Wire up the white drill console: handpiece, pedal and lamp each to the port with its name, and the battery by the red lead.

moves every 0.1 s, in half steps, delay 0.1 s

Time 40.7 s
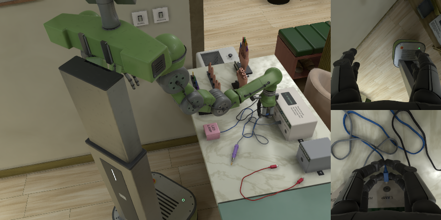C544 R599795527494600499492500600000t519492646i518505646m482512646r482487647e533734494 L415781607500600500579500438126t518574647i518426647m482426647r482574647e409737532

hold
hold
hold
Rt499504499i500494498
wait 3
R510500499502498498500
R522500499502494496500
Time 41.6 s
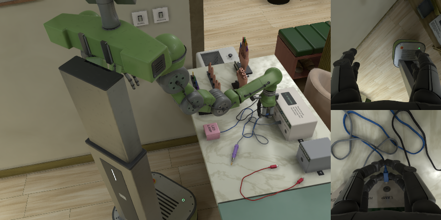C544 R599795527494600499492500600000t518492646i518505647m482512646r482488646e533734494 L415781607500600500579500438126t518574647i518426647m482426647r482574647e409737532

R522500499
R516500501500498498500
R510498501500500498500
R510496499
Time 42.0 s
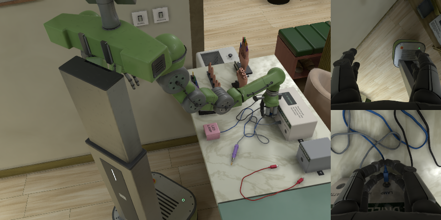C544 R604795527495600500490500599000t518492646i518505647m482512646r482488646e536732495 L415781607500600500579500438126t518574647i518426647m482426647r482574647e409737532

R510494499
R512494501
R514494501
R516494501
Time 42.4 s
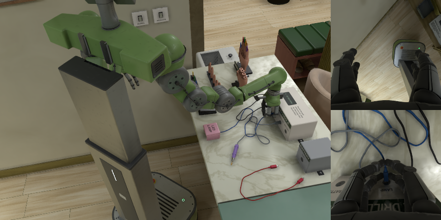C544 R606795527495600500490500599000t518492646i518505647m482512646r482488646e538731495 L415781607500600500579500438126t518574647i518426647m482426647r482574647e409737532

R518494501
R518494501
R514494499
hold
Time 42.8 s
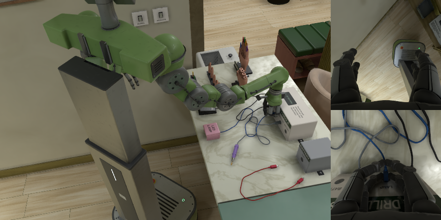C544 R608794527495600500490500599000t518493646i518504646m482512646r482488646e540729496 L415781607500600500579500438126t518574647i518426647m482426647r482574647e409737532

hold
R506496500
R502496498
R498496498
R496498498
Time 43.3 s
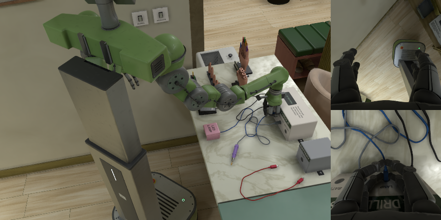C544 R607794527496600500490500599000t518492646i518504647m482512646r482488646e540729496 L415781607500600500579500438126t518574647i518426647m482426647r482574647e409737532

R496498498
hold
hold
Rt501492500i500512500m500503501r500497500
Rt501484500i500521500m500510501r500491500
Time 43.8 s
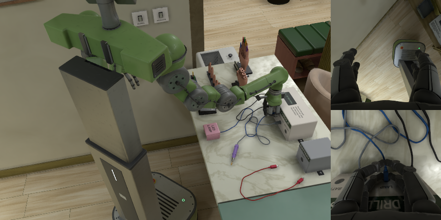C544 R607794527496600500490500599000t518493646i518504646m482512646r482488646e539730496 L415781607500600500579500438126t518574647i518426647m482426647r482574647e409737532

Rt500485500i500521499m500512500r500489500
Rt500493500i500510500m500509500r500492500
Rt499500500i500501500m500502500r500497500
Rt500502500i500498501r500501500
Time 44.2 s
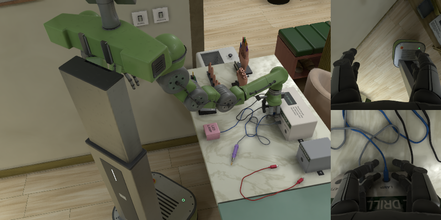C544 R607794527496600500490500599029t518478646i518523646m482523647r482478646e539730495 L415781607500600500579500438126t518574647i518426647m482426647r482574647e409737532

hold
hold
R488486497
R472466494
R460456472
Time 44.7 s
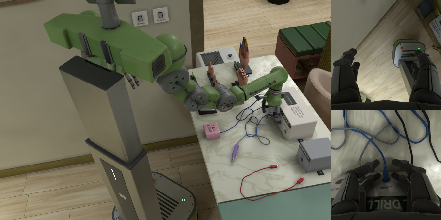C544 R607794527496600500490500599026t518479646i518521647m482521647r482479646e539730495 L415781607500600500579500438126t518574647i518426647m482426647r482574647e409737532

R458462438500502500500
R463478406500504500500
R470492392
R476500387500504502500
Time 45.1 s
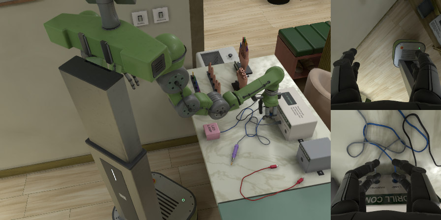C544 R599786516497600500491500600026t518479646i518521647m482521647r482479646e530736488 L415781607500600500579500438126t518574647i518426647m482426647r482574647e409737532

R480504387498506502500
R480504385498506500500
R478502387498504500500
R476502387498504500500
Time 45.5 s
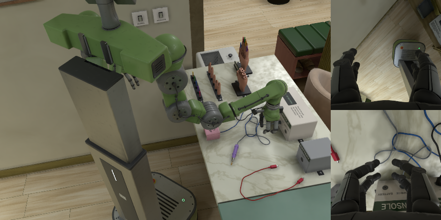C544 R595787493497600501494499600026t518479646i518521647m482521647r482479646e522739479 L415781607500600500579500438126t518574647i518426647m482426647r482574647e409737532

R478502387498504500500
R480508389500504500500
R480518391500504500500
R481526405498506500500
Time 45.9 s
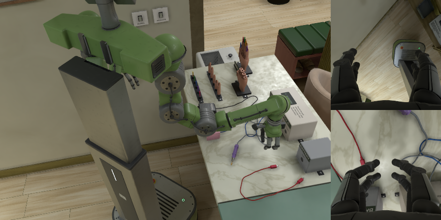C544 R591788470498600501497499600026t518479646i518521647m482521647r482479646e517741471 L415781607500600500579500438126t518574647i518426647m482426647r482574647e409737532

R484532427
R489528453
R494518472
R497508486
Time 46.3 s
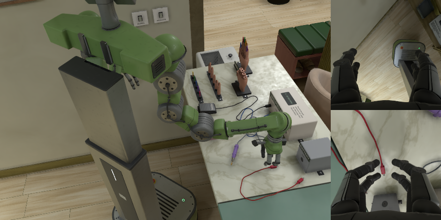C544 R587794454497600501500499600026t518479646i518521647m482521647r482479646e514743467 L415781607500600500579500438126t518574647i518426647m482426647r482574647e409737532

hold
hold
hold
R498508496500496500500
R498518492500490498500
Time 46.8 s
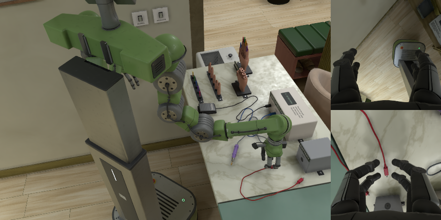C544 R587795452497600500499500600026t518479646i518521647m482521647r482479646e514743466 L415781607500600500579500438126t518574647i518426647m482426647r482574647e409737532

R498528492500486498500
R498532494500484500500
R498528496500490500500
R498522498
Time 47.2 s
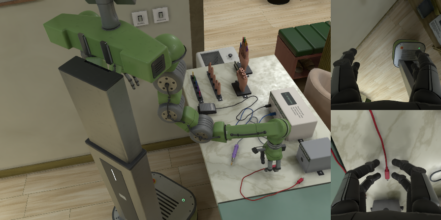C544 R587800451498600500491500600026t518479646i518521647m482521647r482479646e514744466 L415781607500600500579500438126t518574647i518426647m482426647r482574647e409737532

hold
hold
hold
Rt500504500i500495500m500495500r500504500
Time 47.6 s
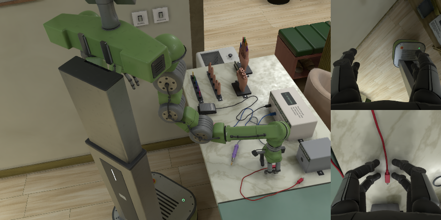C544 R587803451498600500489500599026t518479646i518521647m482521647r482479646e513745466 L415781607500600500579500438126t518574647i518426647m482426647r482574647e409737532

hold
Rt500504500i500494500m500495500r500505500
Rt500504500i500494500m500495500r500505500
Rt500504500i500495500m500495500r500505500
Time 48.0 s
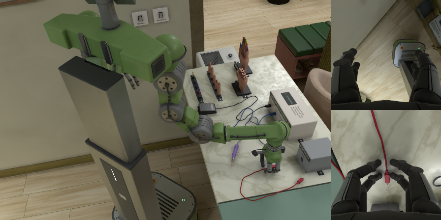C544 R587803451498600500489500599016t518484646i518516647m482517647r482484646e513745466 L415781607500600500579500438126t518574647i518426647m482426647r482574647e409737532

Rt500504500i500494500m500495500r500505500
Rt500504500i500494500m500495500r500505500
Rt500504500i500494500m500499500r500499500
Rt500504500i500494499r500499499
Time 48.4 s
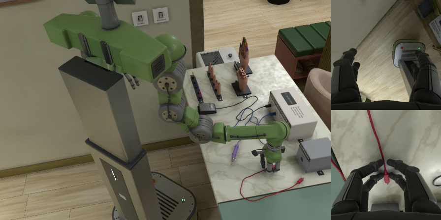C544 R587803451498600500489500599004t518489646i518509647m482514647r482487647e513745466 L415781607500600500579500438126t518574647i518426647m482426647r482574647e409737532

Rt500504500i500494499m500500499
Rt500504500i500495500
Rt500505500i500495500
Rt500506500
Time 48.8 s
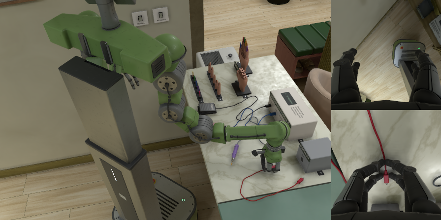C544 R587803451498600500489500599000t518493647i518505648m482514647r482486646e513745466 L415781607500600500579500438126t518574647i518426647m482426647r482574647e409737532

Rt500506499r500499500
Rt500507496i500489495m500492497r500507498
Rt500519489i500472484m500475488r500524489
Rt500529481i500460470m500463477r500537478
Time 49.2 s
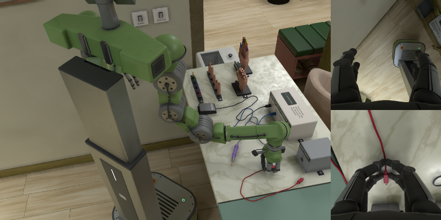C544 R587803451498600500489500599000t518494647i518505648m482512646r482487646e513745466 L415781607500600500579500438126t518574647i518426647m482426647r482574647e409737532

Rt500532479i500456464m500460473r500540473
Rt500531479
R498486502
R498462508
R503438524
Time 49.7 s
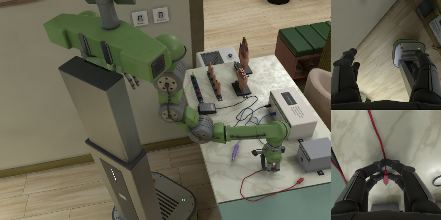C544 R587803451498600500489500599000t518496646i518505648m482510645r482488645e513745466 L415781607500600500579500438126t518574647i518426647m482426647r482574647e409737532

R508424544500500502500
R512436567
R517466591
R518490603500500504500
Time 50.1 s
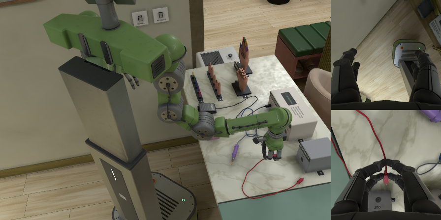C544 R589789460497600499489500599000t518496646i518505648m482510645r482488645e515741468 L415781607500600500579500438126t518574647i518426647m482426647r482574647e409737532

R520500607
R522504605
R526510603500500502500
R531514584
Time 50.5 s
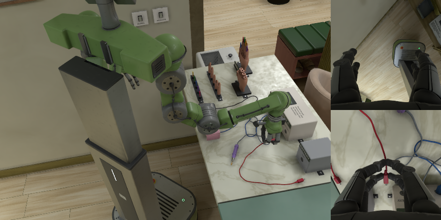C544 R593789482495600499489501599000t518496646i518505648m482510645r482488645e521740475 L415781607500600500579500438126t518574647i518426647m482426647r482574647e409737532

R537522554
R533524524
R526520507
R516512499
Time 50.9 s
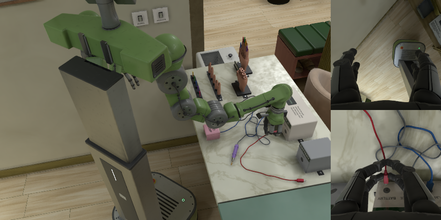C544 R600793495494600498489501599000t518496646i518505648m482510645r482488645e529738480 L415781607500600500579500438126t518574647i518426647m482426647r482574647e409737532

hold
R500502498
hold
hold
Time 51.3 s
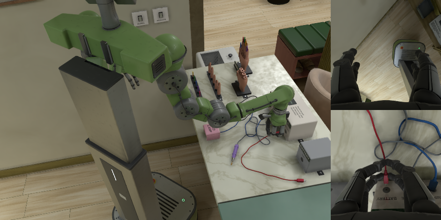C544 R603795495494600499489500599000t518496646i518505648m482510645r482488645e531738480 L415781607500600500579500438126t518574647i518426647m482426647r482574647e409737532

hold
R506494498502500498500
R512492499
R514494501
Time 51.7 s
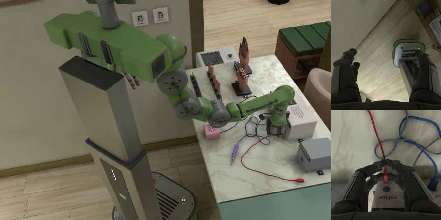C544 R604795494495600500489500599000t518496646i518505648m482510645r482488645e531738480 L415781607500600500579500438126t518574647i518426647m482426647r482574647e409737532

R512498501
R510498501
R510496499
R510496499
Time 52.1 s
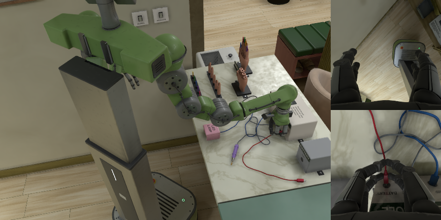C544 R607795495495600500489500599000t518496646i518505648m482510645r482488645e534736481 L415781607500600500579500438126t518574647i518426647m482426647r482574647e409737532

R510496501
R514494501
R516496501
R518494499
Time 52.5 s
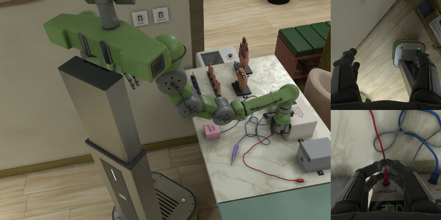C544 R608794495494600500489500599000t518496646i518505648m482511645r482488645e536735481 L415781607500600500579500438126t518574647i518426647m482426647r482574647e409737532

R518494501
hold
R514492499
hold
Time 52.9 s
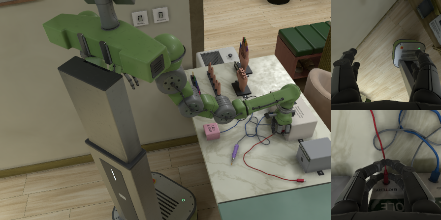C544 R609794495494600500490500599000t518496646i518505648m482511645r482488645e538734481 L414781607500600500579500438126t518574647i518426647m482426647r482574647e409737532

hold
R508494500
R502494498
R498496498
R494496498
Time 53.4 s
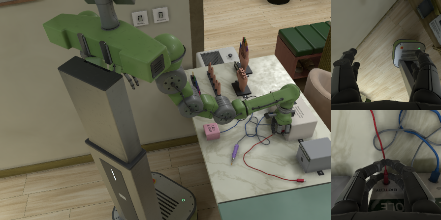C544 R609794495494600500489500599000t518496646i518505648m482511645r482488645e537734481 L415781607500600500579500438126t518574647i518426647m482426647r482574647e409737532

hold
hold
R496496498
hold
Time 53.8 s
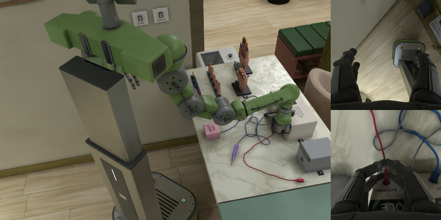C544 R609794495495600500489500599000t518496646i518505648m482511645r482488645e536735481 L415781607500600500579500438126t518574647i518426647m482426647r482574647e409737532

Rt500529480i500456465m500462474r500538474
Rt500520487i500468477m500471483r500529483
Rt500500497i500494493m500492496r500509496
Rt500485500i500514498m500508501r500493501
Rt500485501i500516500m500510501r500490501
Rm500510501r500489501
